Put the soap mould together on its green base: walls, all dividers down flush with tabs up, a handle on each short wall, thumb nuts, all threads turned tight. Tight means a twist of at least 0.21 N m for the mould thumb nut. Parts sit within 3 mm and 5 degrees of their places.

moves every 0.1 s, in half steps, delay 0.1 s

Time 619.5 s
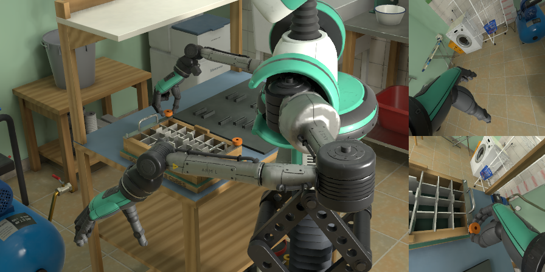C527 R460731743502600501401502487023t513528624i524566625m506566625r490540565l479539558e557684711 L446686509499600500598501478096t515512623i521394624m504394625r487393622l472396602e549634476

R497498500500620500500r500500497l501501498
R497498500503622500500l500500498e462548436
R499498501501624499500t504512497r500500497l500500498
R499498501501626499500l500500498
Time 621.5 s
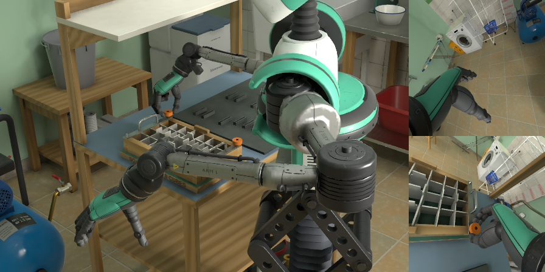C527 R460732743502600502410503456026t515526625i523567625m507567625r490540566l478539560e550681713 L446686509499600500598501478096t515512623i521394624m504394625r487393622l472396602e549634476

Rt499503499i500499500m500499500
Rt499508498i500499499m500497499r500501499l501500499
Rt500513497i499497499m500494498r500500497l501500497
Rt500514497i499496499
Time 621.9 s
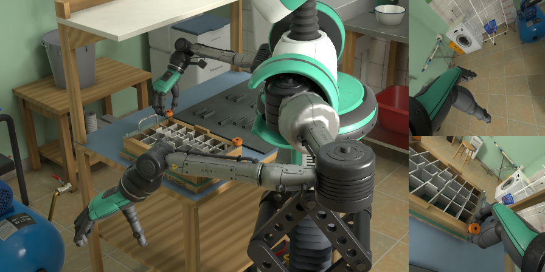C527 R460731743501600501428502430025t516526624i524566625m507566625r490540566l478539560e541677713 L446686509499600500598501478096t515512623i521394624m504394625r487393622l472396602e549634476

Rt500512497r500500497l501501497
Ri500495499r500500497l501501497
R496498499
Rr500501497l500500498
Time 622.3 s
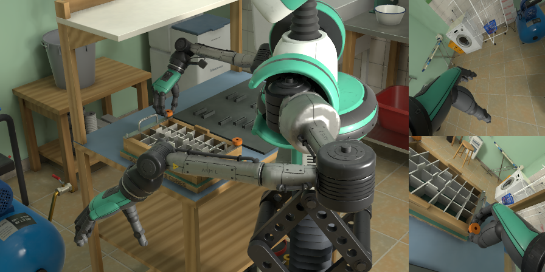C527 R460731743501600501428502430023t516527624i524565625m507565625r490540562l479540556e541677713 L446686509499600500598501478096t515512623i521394624m504394625r487393622l472396602e549634476

hold
Ri499497499r500501497l500500498
hold
R499498499500530500500
R499498499500578500500t499512497r500501498l500501499
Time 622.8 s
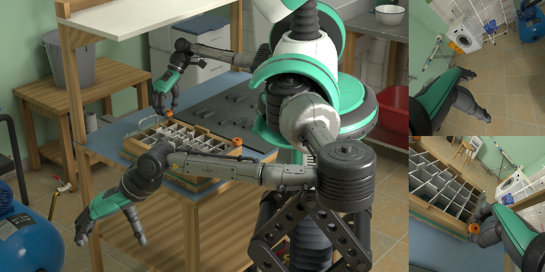C527 R460731743501600501428502430023t516527624i524565625m507565625r490541558l478540553e540677713 L446686509499600500598501478096t515512623i521394624m504394625r487393622l472396602e549634476

R499498499500608500500e596544483
R499498499499614501500
R497498500499614501500t501513497r500502499l500501499
R497498500500614500500e528542463
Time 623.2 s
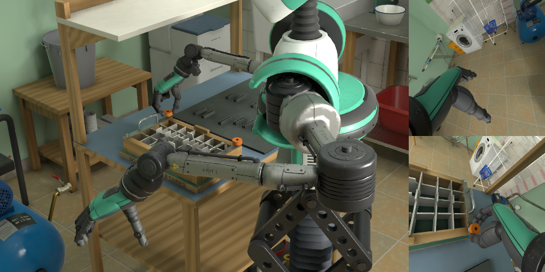C527 R460731743502600501401502488023t514527624i524564625m507565625r490542556l478541552e557684711 L446686509499600500598501478096t515512623i521394624m504394625r487393622l472396602e549633476

R497498500501614501500
R499498501503618500500
R499498501501622499500
R499498501501626499500
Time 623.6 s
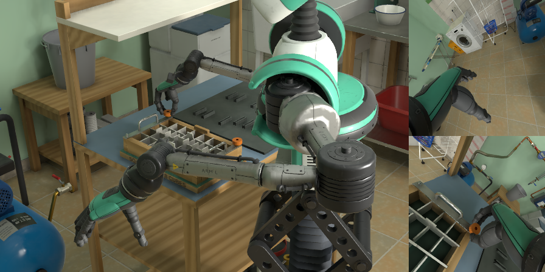C527 R460731743501600500423501564023t514528624i524565625m507566625r490543555l478542551e558693702 L446686509499600500598501478096t515512623i521394624m504394625r487393622l472396602e549634476

R499498501501626499500t502508498i500498499m499496498
R500498500500626497500t500502500i500499500m500499500
R500498500500596497500t500499500i500501500m500501500
R499498499501508496500t500499500i500502500m500502500
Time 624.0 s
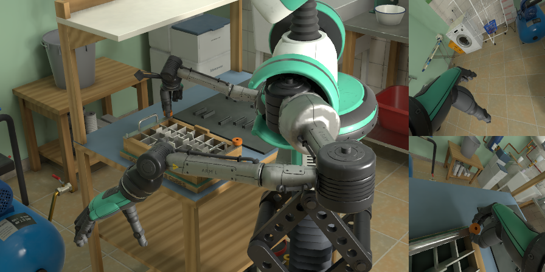C527 R459731743500600500501500600024t514527624i524565625m507566625r490543555l478542551e539697690 L446686509499600500598501478096t515512623i521394624m504394625r487393622l472396602e549634476

R501500499501424496500t500498500i500503500m500502500
R506500500501382499500t500498500i500503500m500502500e608504545
R504500499500374500500t500498500
R501500499500374500500r500499502l500499501
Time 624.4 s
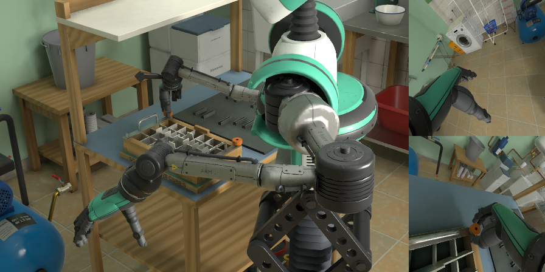C527 R459731743501600501472500596029t514525625i524568625m507569625r490543555l478542551e546697693 L446687509499600500598501478096t515512623i521394624m504394625r487393622l472396602e549634476

R499500499500374500500i500501500r500496504l501497503
R497498500500376500500r500499505l500499504
R500498500499380501500r500499503l501499503
R501498501499384501500r500501504l500501504
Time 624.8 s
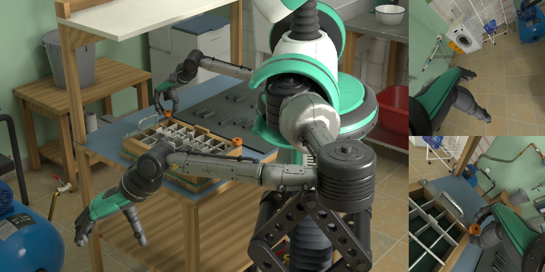C527 R459731743502600502408502539031t514524625i524569625m507570625r490541559l478539554e560690706 L446686509499600500598501478096t515512623i521394624m504394625r487393622l472396602e549634476

R500498503499386501500t501503500i500499501m500497500r500499506l501499505
R500498503499382501500t501506500i500496501m500495500
R500498500497388503500i500495500m500495500
R497496500497464503500t499500500i500494500m500495500
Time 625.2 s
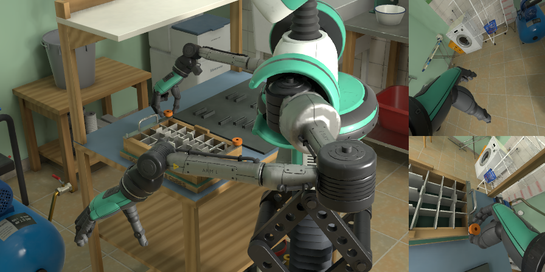C527 R460731743502600502409503460028t516525625i524568626m507567625r490540566l479539559e551680713 L446686509499600500598501478096t515512623i521394624m504394625r487393622l472396602e549634476

R499498499497554500500t499505499i500498499m500499499r500500499e548522491
R501500499499606499500t499511497i499497498m499498498r500500497l500501498e586542481
R501498499500618500500t502515496i499496498m499497498l501500497e571552463
R499498499501620501500t504512497m500495498r500500497l501500497
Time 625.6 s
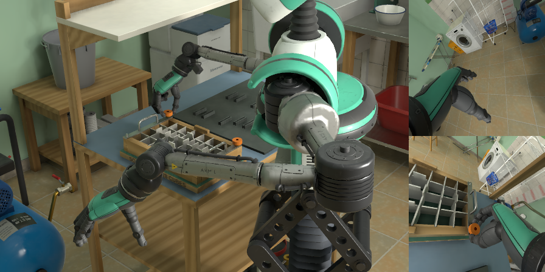C527 R460731743502600501406502465025t514525625i524564625m507565625r490540566l479539560e554682712 L445687509499600500598500478096t515512623i521394624m504394625r487393622l472396602e549634476

R499498499501618501500i499494498m500494498r500500497l501500497e515552445
R499498499501620501500i499493499r500500497
R499498499500624500500r500500497l500500498
R499498499500624500500r500500497l500500498
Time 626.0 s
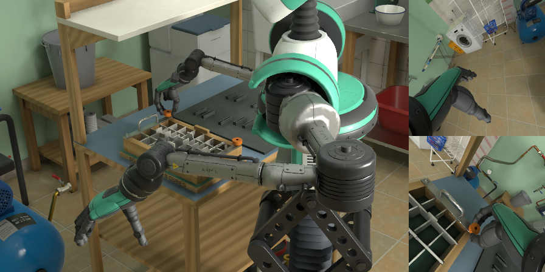C527 R460731743501600500417501555023t514527624i524565625m506565625r491540561l479539555e559693702 L446686509499600499598501478096t515512623i521394624m504394625r487393622l472396602e549634476

R499498499501624499500t503510498i499494499m500495499
R497498497500626497500t501505499i500497499m500498499r500501500
R497498497500622497500t499500500i500501500m500501500r500500502l500500501
R497498497501554496500t500499500m500502500
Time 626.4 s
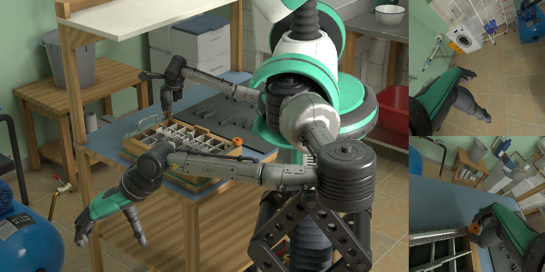C527 R460731743500600500490500600023t515526625i524565626m506564625r491540559l479539553e541698690 L446686509499600500598501478096t515512623i521394624m504394625r487393622l472396602e549634476

R497498497501460496500t501499500i500502500m500502500
R501500499500396497500t501498500i500502500m500502500e593510539
R503500500500378500500t500498500i500503500
R501498499500374500500t500499500
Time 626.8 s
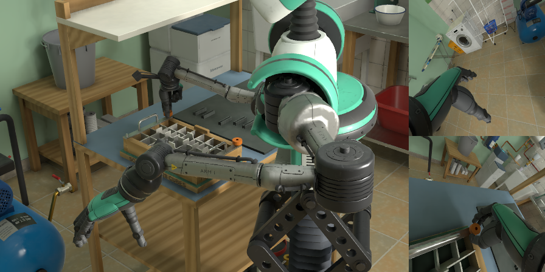C527 R459731743502600501483500598028t515524625i524567626m506568625r491540560l479539554e543698690 L446687509499600500598500478096t515512623i521394624m504394625r487393622l472396602e549634476

R499500499500374500500i500502500m500501500r500500502l500500502
R499500499499376501500m500501500r499501503
R499498501499380501500r499501503
R500498503499382501500m500501500r500500502l500500502
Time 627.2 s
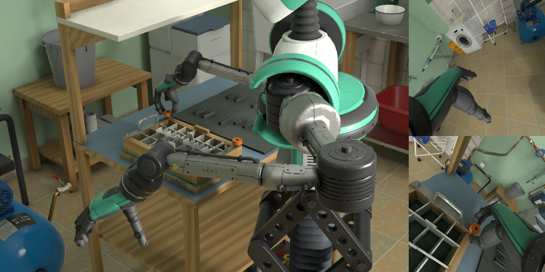C527 R459731743502600501413502549031t515523625i524570626m506569625r490540562l479539556e559692702 L446686509499600500598501478096t515512623i521394624m504394625r487393622l472396602e549634476

R500498503499382501500r500500502
R500498503497380503500t500506500i500494500m500495500r500500502l500500503
R499498501496378501500m500495500r500500502
R499496499497402503500t500506500i500493500m500495500
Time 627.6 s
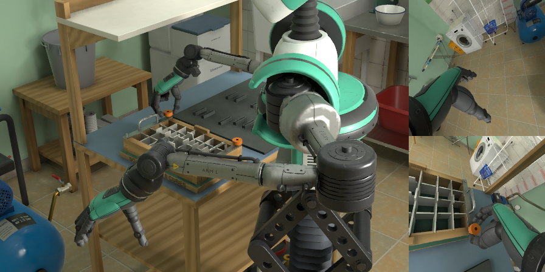C527 R460732743502600502405503468029t515525625i524568626m506569625r490540565l478539558e553682712 L446686509499600500598501478096t515512623i521394624m504394625r487393622l472396602e549634476

R497494497499448501500t500503499i500498499m500499499
Rt499508498i499497499m500498499r500500499l501500499
Rt499513496i499496498m500497498r500500497l501500497
R500496500499498501500t499514496
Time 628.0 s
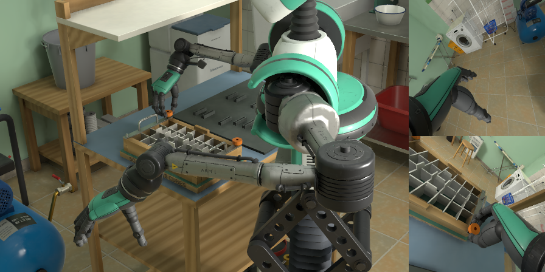C527 R460731743501600502428502430024t516526625i524564626m506565625r490540566l479539560e541676714 L446686509499600500598501478096t515512623i521394624m504394625r487393622l472396602e549634476

Rt500512497r500500497l501500497
Rt500512497i499495499m500496499r500500497
Rr500500497l501500498
R499496499500526500500t499512497r500500497l500500498
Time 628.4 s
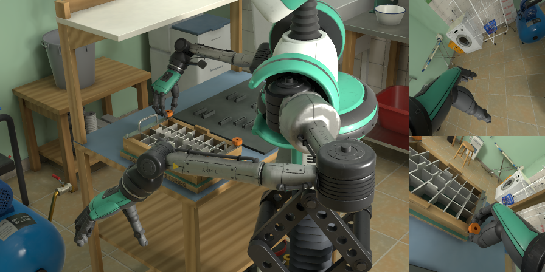C527 R460731743501600501429501430023t516527624i524564625m506565625r490540562l479539556e540676713 L446686509499600499598501478096t515512623i521394624m504394625r487393622l472396602e549634476

R499498499501574499500r500500497l500500498
R499498499500608500500e598544487
R500498500499616501500r500501498l500501498
R500498500499614501500e561536473
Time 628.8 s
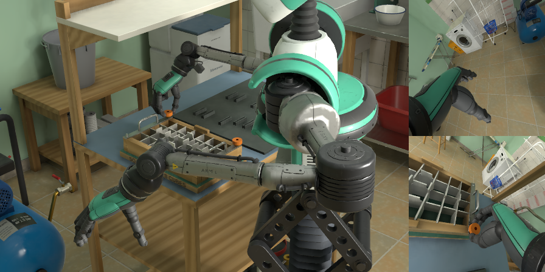C527 R460731743502600501406503467023t514527624i524564625m506565625r491540559l479539553e553682712 L446686509499600500598501478096t515512623i521394624m504394625r487393622l472396602e549634476

R497498500500612500500
R497498500500614500500t503512497m500495498r499501499l500501499
R499498501501618499500e472550443
R500498500501622499500
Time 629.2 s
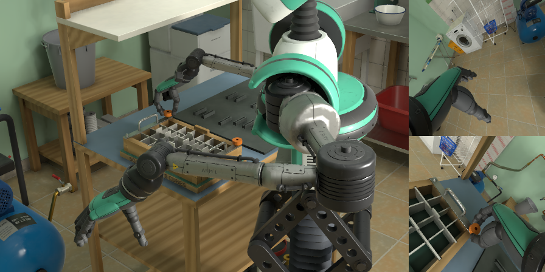C527 R460731743501600500411501545022t513527624i524564625m506566625r490541557l479541552e560689706 L446686509499600500598501478096t515512623i521394624m504394625r487393622l472396602e549634476

R500498500501624499500r500501499l500501499
R500498500501626499500t502509498i499497499m500497499
R500498500500626497500t500502500i500499500m500499500l500500501
R500498497500602497500t500499500i500501500m500501500r500499501l500499501
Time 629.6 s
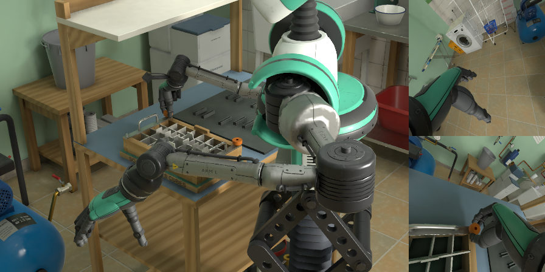C527 R460731743500600500477500597023t514527624i524564625m506565625r490542556l478542551e546697693 L446686509499600500598501478096t515512623i521394624m504394625r487393622l472396602e549634476

R500498497501516496500t500499500i500501500m500502500
R499500499501430496500t500498500i500502500m500502500e562504528
R503500500500386497500t500497500i500502500m500502500
R503500500499376499500t500497500i500503500
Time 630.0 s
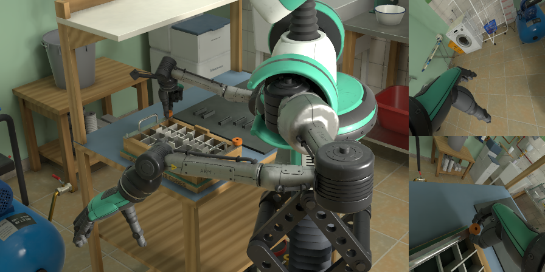C527 R459731743501600501495499600027t514525625i524566626m506568625r490541557l478541552e540697691 L445687509499600500598500478096t515512623i521394624m504394625r487393622l472396602e549634476

R501500499500374500500
R499500499500376500500t501500500i500503500r500500503l501500501
R499500499499380501500i500502500r500499504l501497503
R500500500499384501500t501501500l501499505
